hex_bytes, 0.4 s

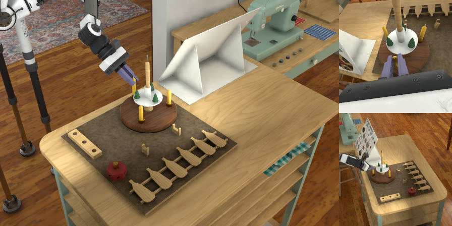R -116 826 1172, 69 63 -36, -46 -1 -89, 13. Base. Camera 947, 1 64 77, 100 -2 0

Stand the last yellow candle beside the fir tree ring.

7E37FF8198107D3814FFF800800800
